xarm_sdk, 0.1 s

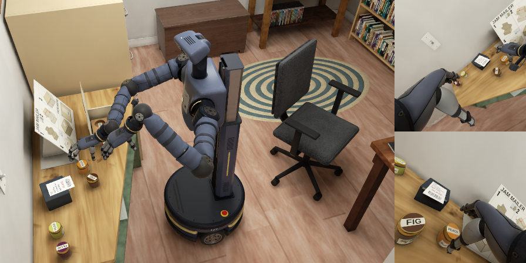R 663 135 102, 34 5 -94, 93 11 34, 94, tips 15 -6 125, 21 102 125, 4 104 125, -12 103 122, -28 100 105. L 467 393 383, 0 0 -100, -100 0 0, 96, tips 15 12 123, 21 -106 124, 4 -106 125, -13 -107 122, -28 -104 102. Base. Camera 412 1488 1513, -17 -70 -69, -98 22 1
right.set_servo_cartesian([662.7, 134.6, 101.7, 159.9, -0.3, 96.9])
right.set_gripper_position(831)
right.move_thumb(15.2, -5.8, 124.8)
right.move_index(21.0, 102.4, 125.3)
right.move_middle(4.0, 103.7, 125.3)
right.move_ring(-12.5, 102.7, 121.6)
right.move_little(-27.7, 99.6, 104.8)
left.set_servo_cartesian([467.1, 393.3, 383.2, 180.0, 0.0, -90.0])
left.set_gripper_position(850)
left.move_thumb(15.1, 12.0, 123.1)
left.move_index(21.1, -105.7, 124.2)
left.move_middle(4.0, -106.2, 125.3)
left.move_ring(-12.5, -106.9, 121.5)
left.move_little(-28.1, -104.4, 102.2)
base.move(0.0, 0.0, 0.0)

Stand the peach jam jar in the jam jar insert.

right.set_servo_cartesian([664.0, 134.0, 90.5, 159.9, -0.3, 96.4])
right.set_gripper_position(850)
right.move_thumb(15.1, -9.1, 124.3)
right.move_index(21.1, 102.7, 125.2)
right.move_middle(4.0, 103.4, 125.3)
right.move_ring(-12.5, 102.8, 121.6)
right.move_little(-28.2, 101.4, 104.2)
left.set_servo_cartesian([466.3, 393.4, 384.0, 180.0, 0.0, -90.0])
